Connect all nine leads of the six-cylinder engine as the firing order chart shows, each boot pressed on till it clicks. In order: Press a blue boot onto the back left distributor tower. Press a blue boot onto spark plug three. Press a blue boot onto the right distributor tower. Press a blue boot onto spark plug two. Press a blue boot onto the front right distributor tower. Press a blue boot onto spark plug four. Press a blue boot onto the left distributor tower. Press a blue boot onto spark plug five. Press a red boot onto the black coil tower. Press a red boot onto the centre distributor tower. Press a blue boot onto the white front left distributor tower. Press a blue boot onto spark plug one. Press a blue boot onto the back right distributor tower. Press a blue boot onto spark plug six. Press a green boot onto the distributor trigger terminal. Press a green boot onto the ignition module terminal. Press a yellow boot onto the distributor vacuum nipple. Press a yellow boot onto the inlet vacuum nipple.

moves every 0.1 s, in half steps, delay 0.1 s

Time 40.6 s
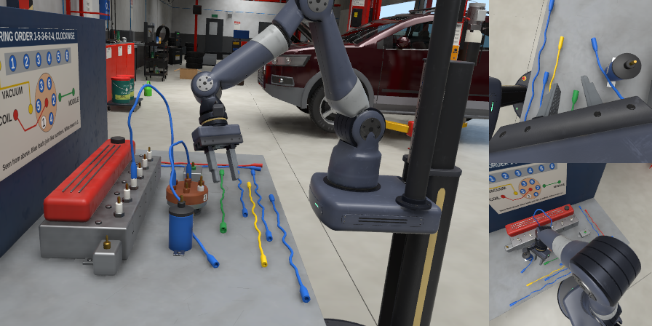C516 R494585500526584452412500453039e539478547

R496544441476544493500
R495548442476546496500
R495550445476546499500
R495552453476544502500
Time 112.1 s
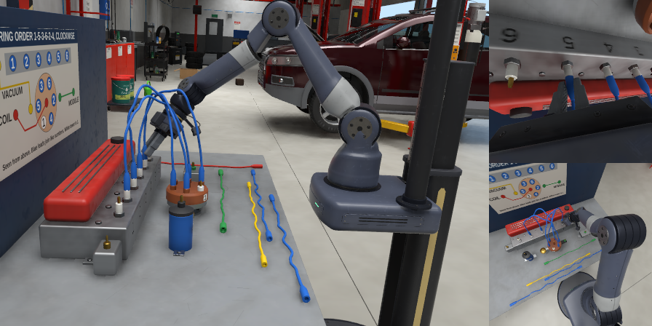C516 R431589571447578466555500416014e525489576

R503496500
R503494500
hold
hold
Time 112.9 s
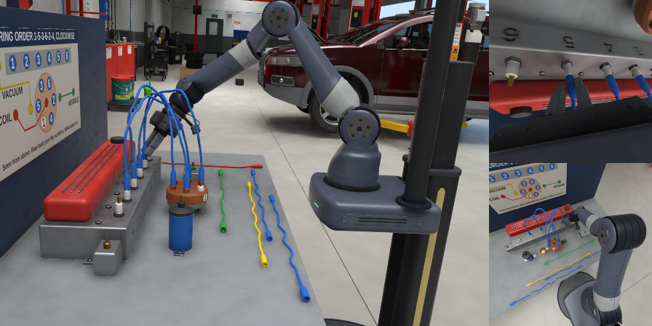C516 R431589571449579467555500416023e525488575

R506496503
R511486505
R521470512500502500500
R530456521500504500500
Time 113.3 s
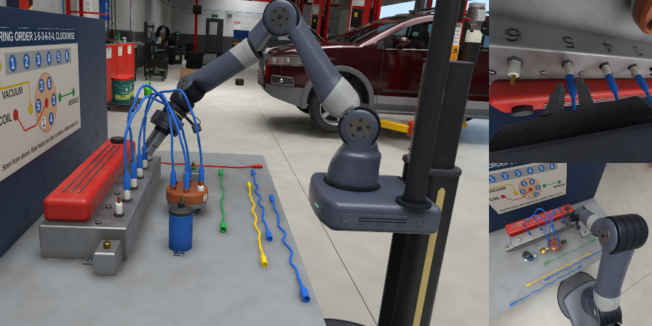C516 R432587571449579467555500416023e526487576

R535450528501512496500
R533452535505522491500
R528462538507532487500
R521472539507542484500
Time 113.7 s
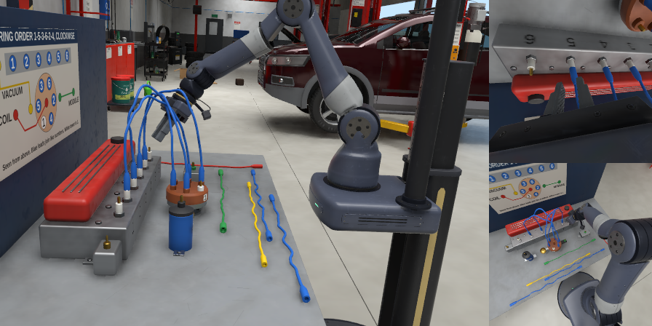C516 R439577577448581473546500411023e536480575

R515480539505548480500
R514482538504548479500
R512486539504550479500
R509490537501550479500
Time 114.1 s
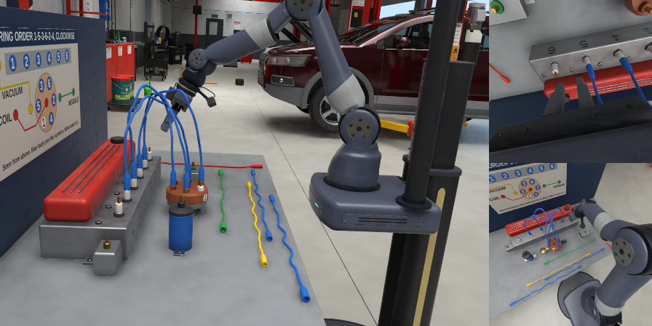C516 R442572586455589493514499401023e540477573

R505492535498548479500
R504494537498548479500
R504496537497548480500
R502498535494550480500
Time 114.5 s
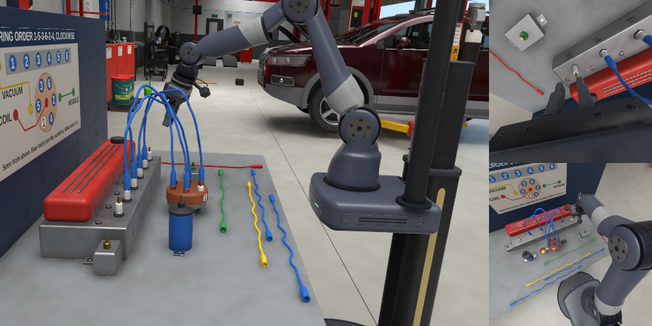C516 R443571595472596508473500404023e535480573

R499500533491550480500
R496502533490548482500
R495504534488548483500
R495506534487546485500
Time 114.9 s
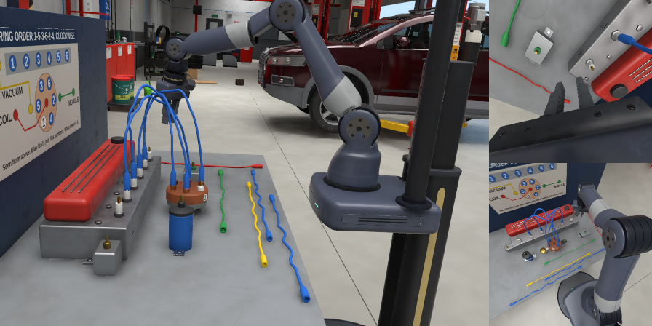C516 R443571602489599508439500420023e526488578

R494506533486548486500
R491508533484548488500
R491510533481548490500
R489510534481548490500
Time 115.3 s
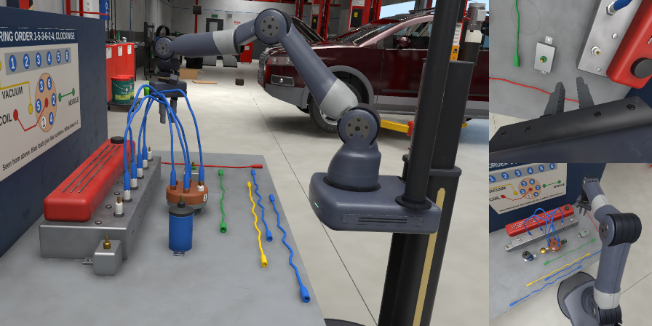C516 R441572609500600500417500444023e520495583

R488510533481546493500
R487512534480548495500
R487512534479548496500
R484514534479546499500
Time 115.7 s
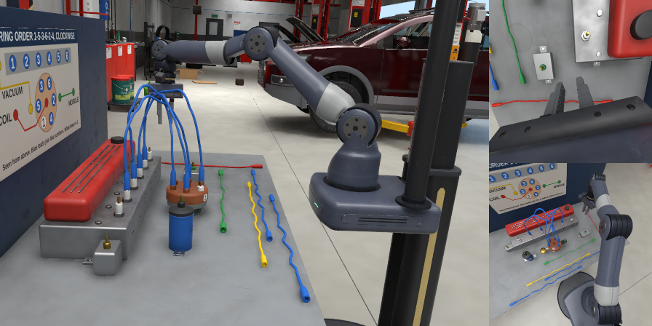C516 R438575616503599484403500478023e514507592

R484516534479548499500
R484516534479548502500
R481518534479548505500
R481518534480548506500
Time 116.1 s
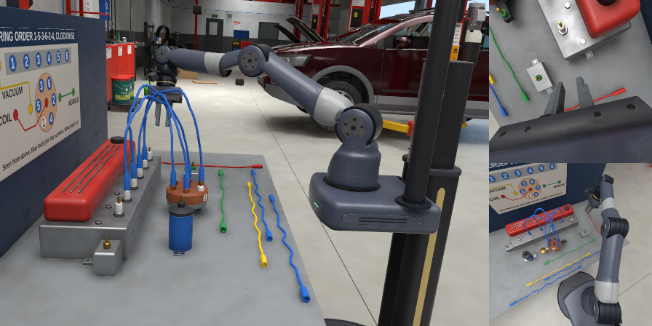C516 R434579624496595468401500514023e511520602

R481522534480548509500
R480522536482548510500
R479522533482546510500
R478526532482548513500
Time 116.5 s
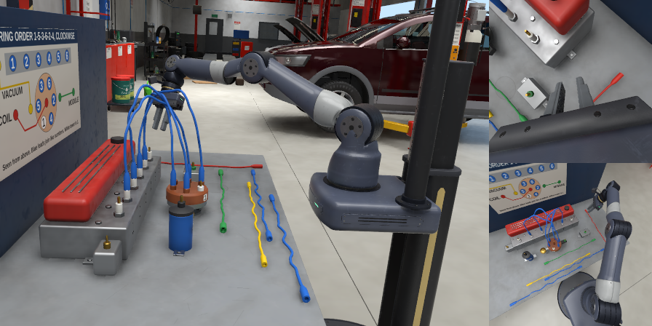C516 R429584632477588459413500549023e513524609

R479530533485548516500
R478528532486548517500
R478530532488548519500
R478534529490548519500
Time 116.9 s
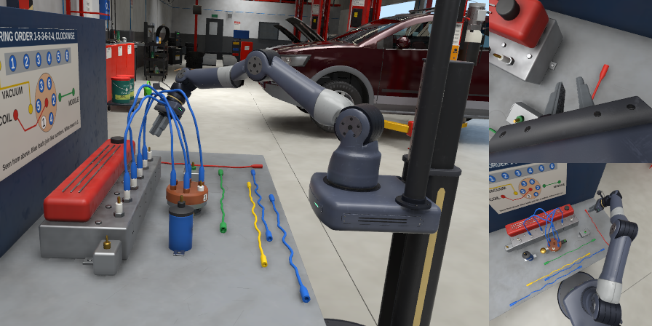C516 R424590639453579460436500577023e517522613

R477538527490548519500
R475540526492546520500
R476544525495546520500
R479542522499542518500
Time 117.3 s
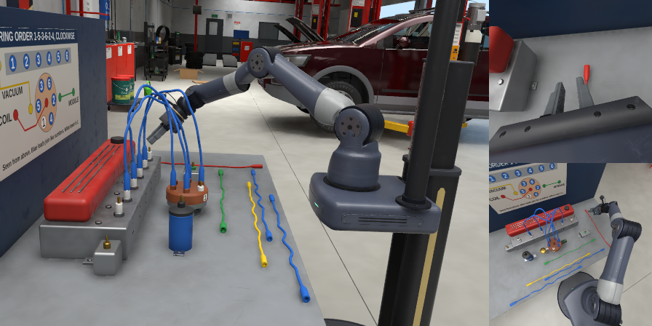C516 R418599646431568476468501595023e518520613

R485536516499534516500
R490524510500524511500
R494512503502512507500
R499504499501504501500
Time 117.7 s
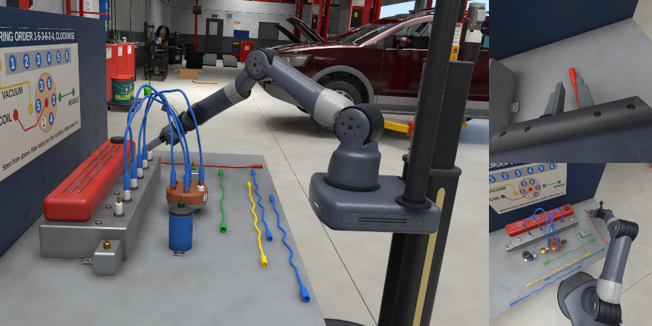C516 R414607650419559494493501600023e517522612

hold
R501496499
hold
hold
hold
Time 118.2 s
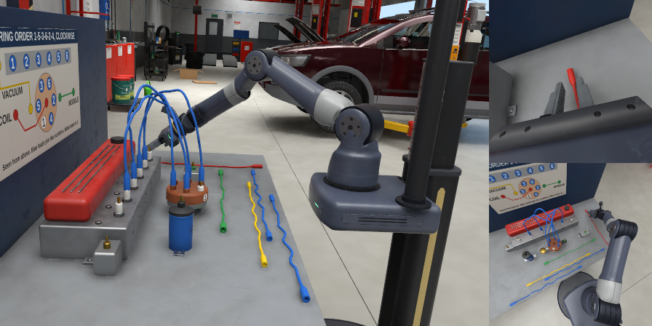C516 R414608650419558496495500600023e516522612

R501496499
hold
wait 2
R494504497
R483512498
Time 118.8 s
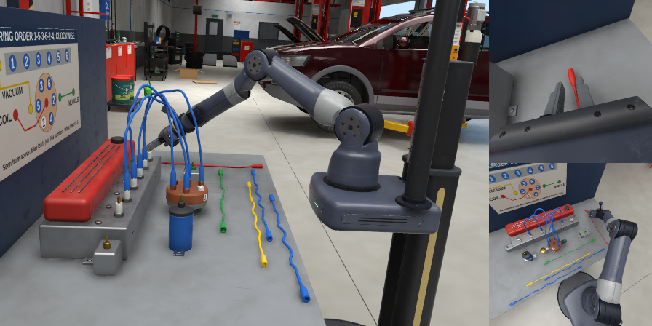C516 R414607650419558496495500600023e516522612

R467520496500498503500
R460526498500496503500
R465530499
R474526498501498501500
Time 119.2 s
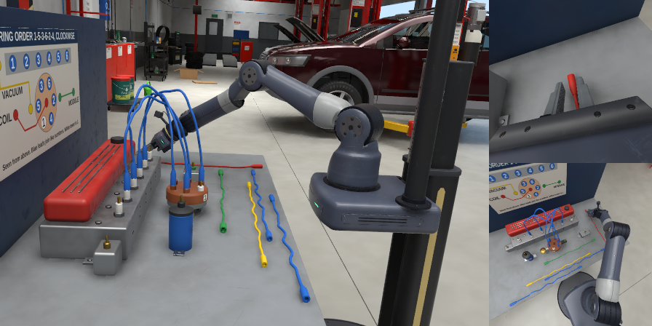C516 R406613649419558494493500600023e513531612

R487516496
R496510499
hold
hold
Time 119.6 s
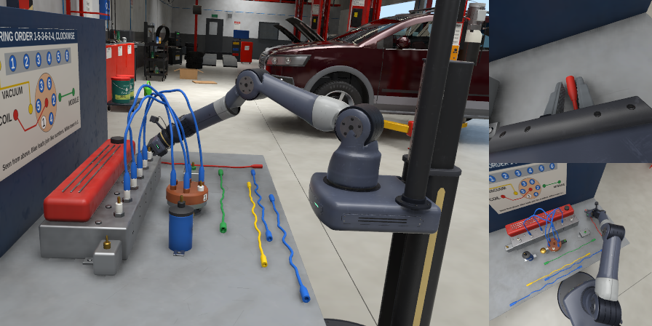C516 R403617649418557494492500600023e511538612

hold
R503498500500500500477
hold
hold
hold
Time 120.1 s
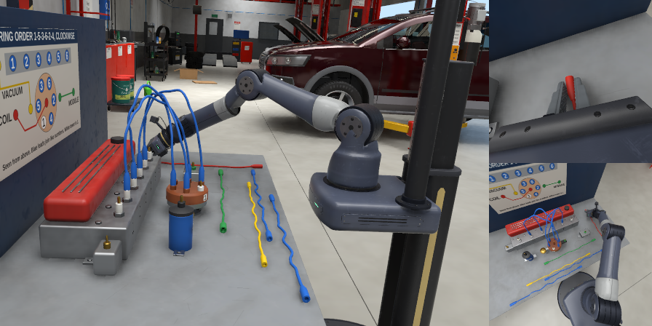C516 R403617649418558494492500600015e511538612

hold
hold
R503488497
R504476496500498500500
R514456488500492494500
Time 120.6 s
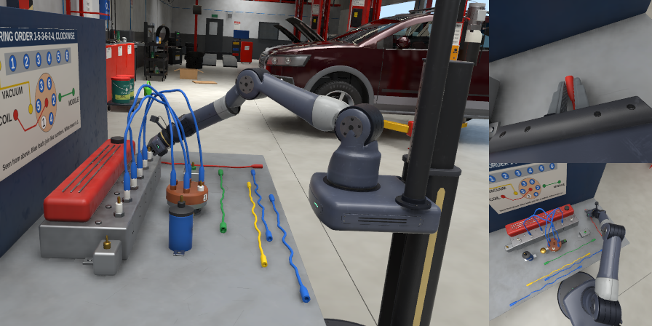C516 R403616649418557494492500600014e511537612

R529438481500482489500
R546422467502472483500
R561416456505464477500
R574418449507458473500
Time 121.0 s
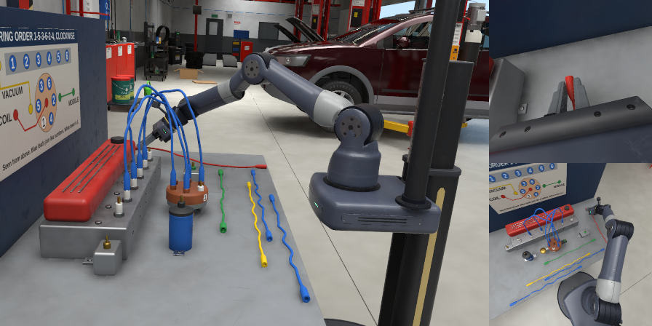C516 R411602643426565482477499597014e514525611

R584424445509454473500
R591432440512454473500
R593442437514456474500
R599446431515454476500
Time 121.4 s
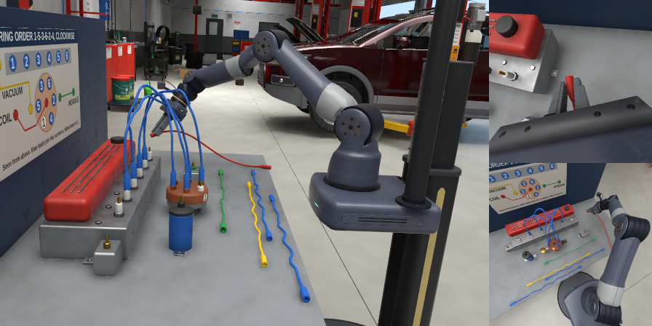C516 R431585630452581467443499582014e524503604

R599452429517454477500
R598458427519456480500
R596464423521456481500
R595466419522456483500
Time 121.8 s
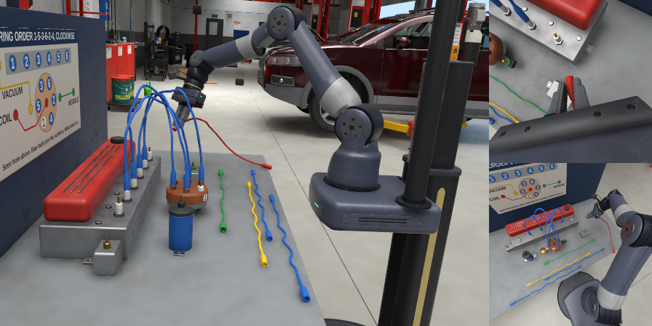C516 R450576616473590467422499562014e531491596

R592470416521456484500
R590472409524454487500
R582476409524456490500
R576476406522456491500
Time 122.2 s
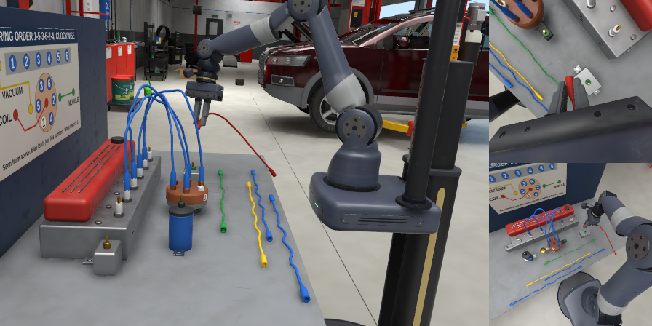C516 R470570597491597478406499533014e543477581

R572478402523456494500
R564480395524454495500
R559482393524454498500
R549486394523456500500
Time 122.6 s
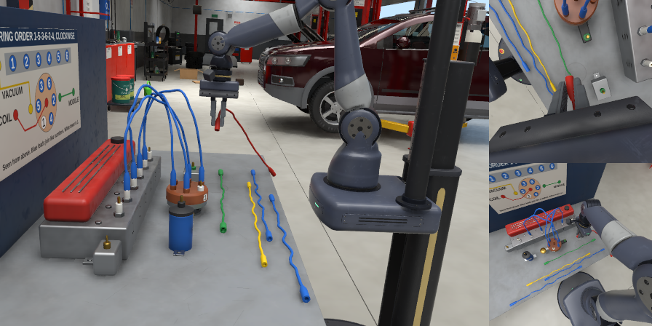C516 R484566576500600495400499500014e557469567

R543486389523454502500
R532488386521454504500
R522490385519454507500
R512494387519454510500
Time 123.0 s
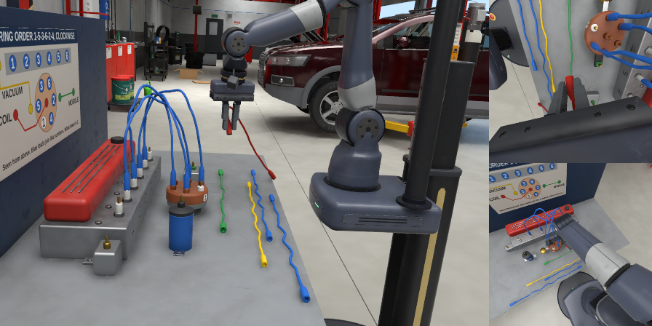C516 R493563551496599512406500466014e569466559

R503496384519454510500
R495500384517454511500
R485504386516454512500
R475508390514454514500
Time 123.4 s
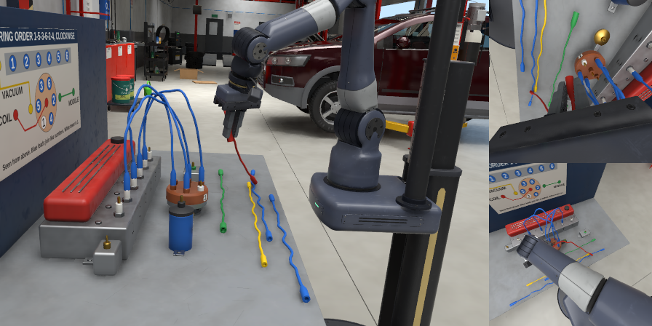C516 R493563525481596523424500435014e569467553

R467514393512452517500
R458522399509452517500
R450528408509454517500
R442538414507452518500
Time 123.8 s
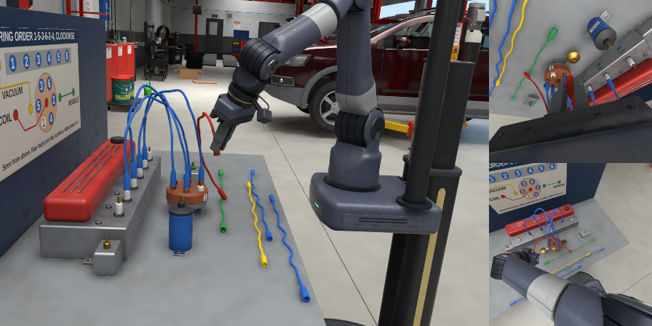C516 R486566502462590521451500413014e562470541

R439544425506452520500
R444548443503460517500
R452546460502468513500
R467534479500480508500
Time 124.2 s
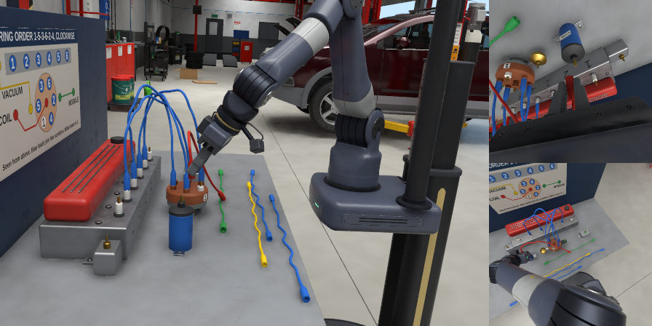C516 R473578485445583510484500401014e552477528

R481520493499490504500
R493508502
hold
hold
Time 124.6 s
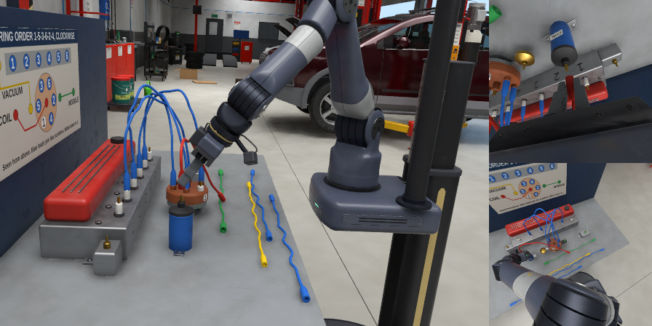C516 R470580484443582507488500401014e550479527

hold
hold
R500498503501500501500
R500500506
R500500506
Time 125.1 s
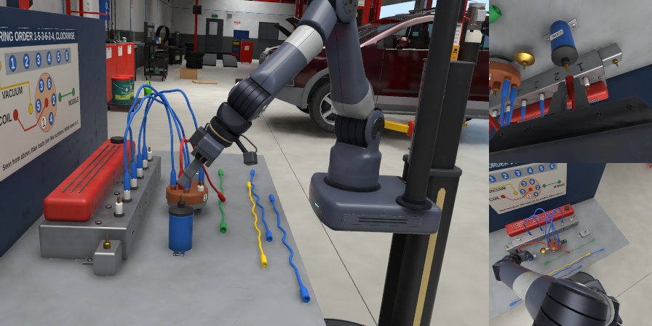C516 R470580484443582507488500401014e550479527

hold
hold
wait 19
R501502501
R503506503
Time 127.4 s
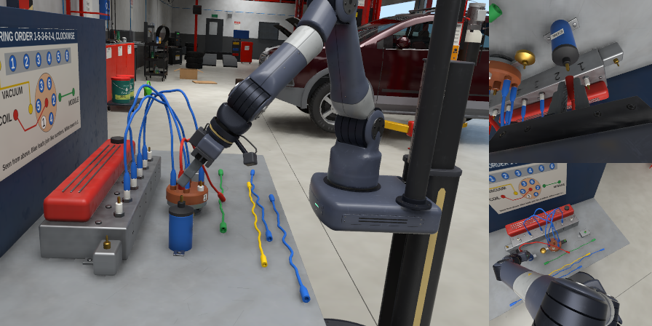C516 R470581485442581507488500401014e550479527

R503512503
R501516501
R503520500
R503522503
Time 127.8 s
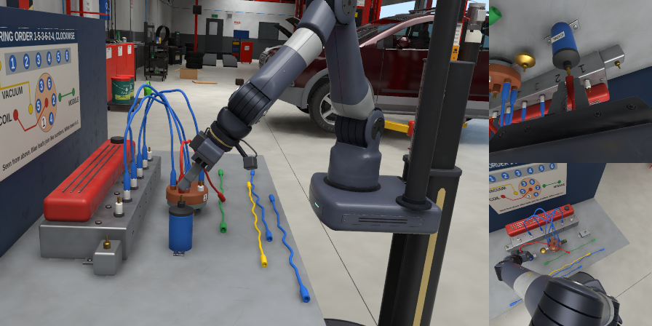C516 R470583485442581507488500401014e549480526

R502524504
R503526503
R501522501
R501520501
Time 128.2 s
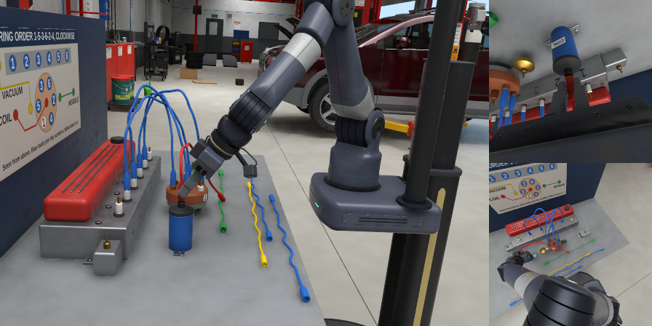C516 R470587484441581507488500401014e547481524

R501510501
R503504503
R503498503
R503494503
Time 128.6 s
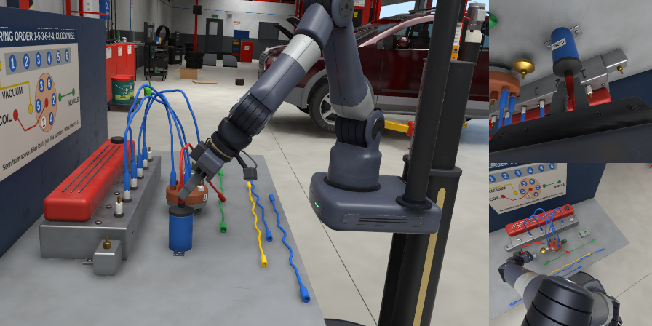C516 R470588484441581507488500401014e547482524

R503492503
hold
hold
R501492501500500500510
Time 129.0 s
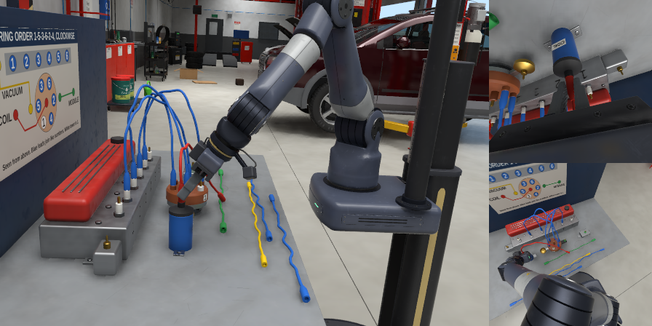C516 R470588484442581507488500401014e547482524

R501492501500500500509
R503494503
hold
R504494501
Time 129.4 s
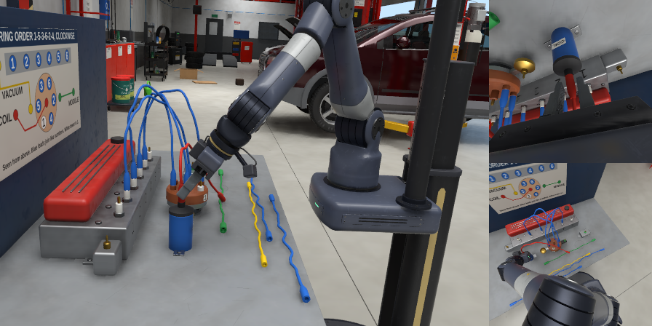C516 R470587485443582507488500401024e547481525

R508486500
R520472500
R533456501499498499500
R544448509500492494500
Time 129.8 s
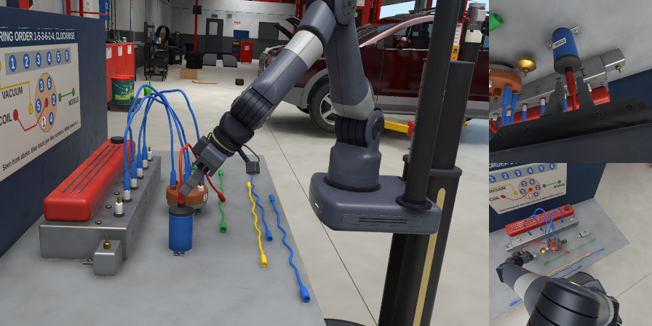C516 R472584484442582507488500401023e550480526

R551448522500482489500
R554456536500474483500
R559466557500466477500
R558482575502460474500
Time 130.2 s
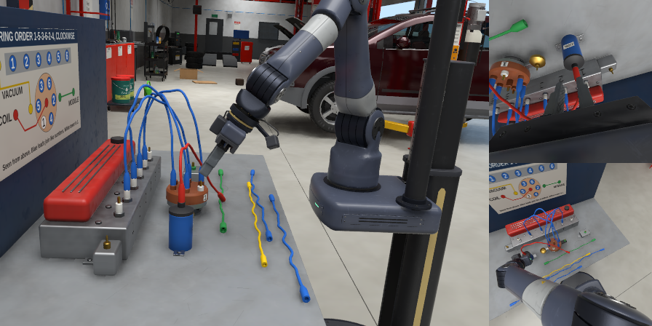C516 R483574488449586500501500400023e560472537

R556494592504458473500
R549504602505458474500
R540512608508458474500
R529522611511458477500
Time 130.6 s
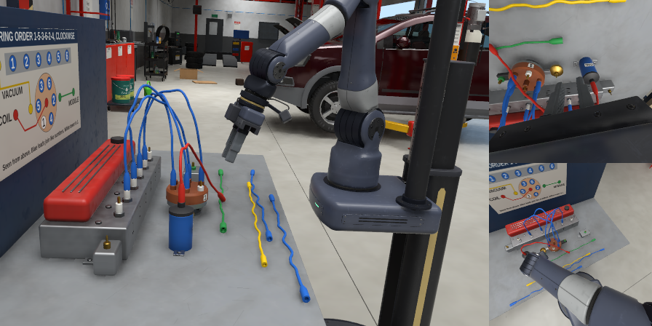C516 R495572507467594489532500405023e571466552

R518530617512458479500
R505538616514458480500
R495546612515458481500
R485554605517458483500
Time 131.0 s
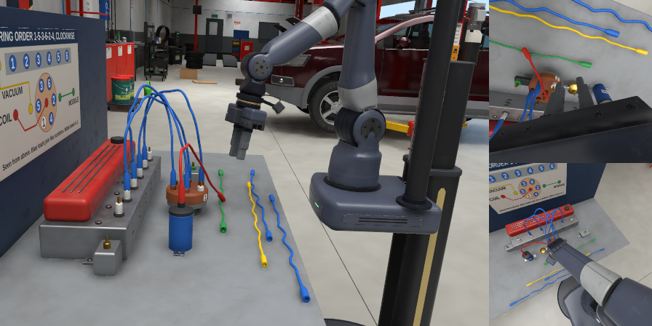C516 R498578532486598490560500420023e570466557

R475564598517456486500
R469570584517456486500
R470572569517460488500
R475560546514470494500
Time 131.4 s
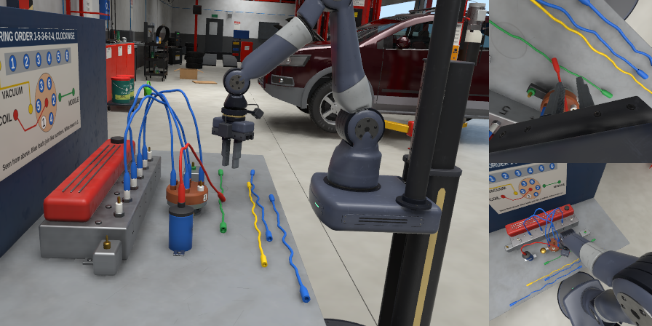C516 R493591553500600498583499444023e552471559

R485544527511478497500
R493524513507488498500
R497510506503496500500
R500502503
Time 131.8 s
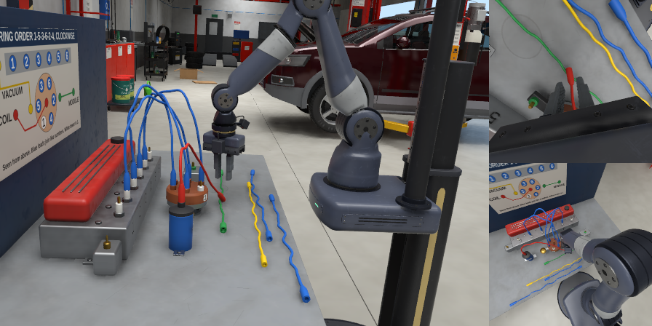C516 R490601559503600506591500460023e541476559

hold
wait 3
R501500499
hold
hold
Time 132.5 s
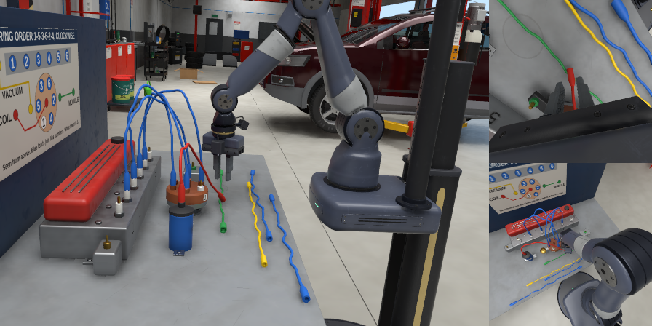C516 R490602559503600507592500460023e540476559

hold
R501510501
R502522504500502500500
R502538507501506499500
R502548507501508499500
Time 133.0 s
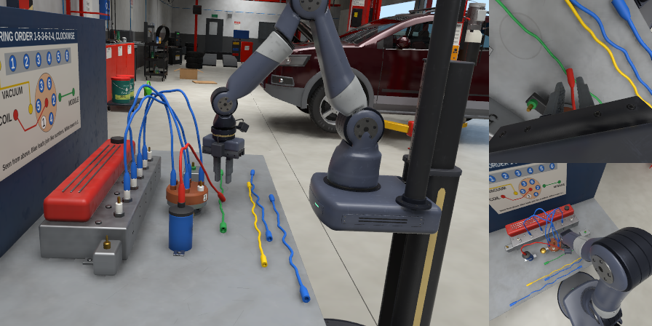C516 R490604559503600507591500459023e538477559

R500546503
R499538499500504500500
R498524496
R498512496
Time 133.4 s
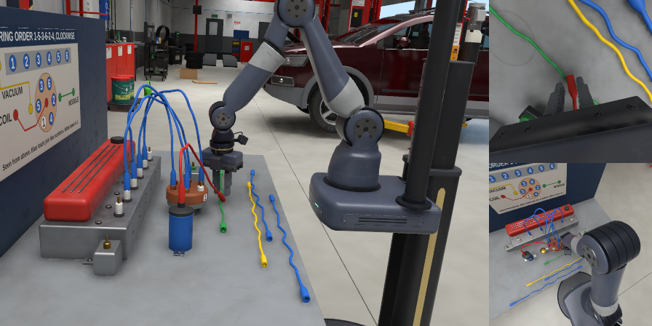C516 R489614560504600507589499455023e530483558

hold
hold
R501500501500500500477
hold
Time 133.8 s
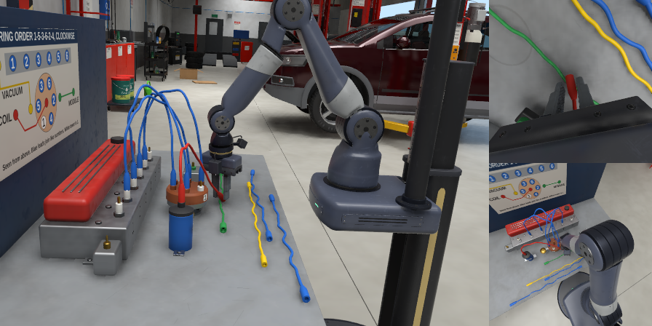C516 R489616559504600507589500455023e529484558

hold
hold
hold
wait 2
R503490500
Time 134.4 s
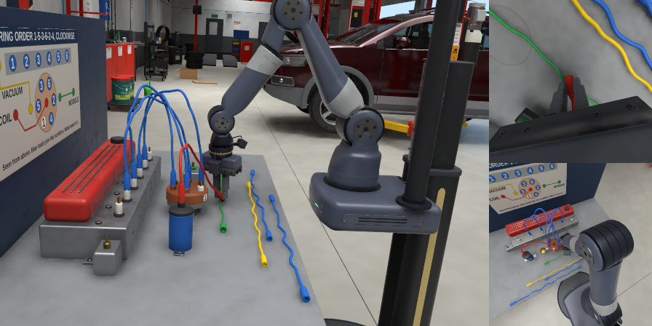C516 R489616559504600507589500455014e529484558

R503480500499502501500
R503466497497510503500
R504456493494520506500
R507452484490532507500
